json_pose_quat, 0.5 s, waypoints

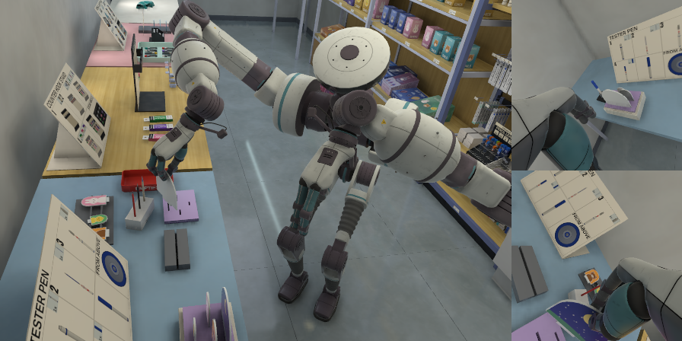R 671 -355 170, -7 -25 -97, 95 -32 2, 0, tips 21 49 153, 29 69 154, 6 68 154. L 725 134 290, 0 0 -100, -100 0 0, 119, tips 22 14 152, 30 -130 154, 6 -130 154. Base. Camera 1471 360 887, -75 -38 -55, -50 86 8
{"right": {"position": [0.671, -0.355, 0.170], "rotation": [0.083, 0.805, 0.579, -0.101], "gripper": 0.000, "thumb": [0.021, 0.049, 0.153], "index": [0.029, 0.069, 0.154], "middle": [0.006, 0.068, 0.154]}, "left": {"position": [0.725, 0.134, 0.290], "rotation": [0.000, 0.707, -0.707, 0.000], "gripper": 0.119, "thumb": [0.022, 0.014, 0.152], "index": [0.030, -0.130, 0.154], "middle": [0.006, -0.130, 0.154]}, "base": [0.000, 0.000, 0.000]}

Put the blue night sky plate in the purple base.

{"right": {"position": [0.653, -0.373, 0.161], "rotation": [0.059, 0.903, 0.410, -0.119], "thumb": [0.023, 0.056, 0.150], "index": [0.029, 0.063, 0.152], "middle": [0.006, 0.065, 0.153]}, "left": {"position": [0.724, 0.134, 0.290]}}
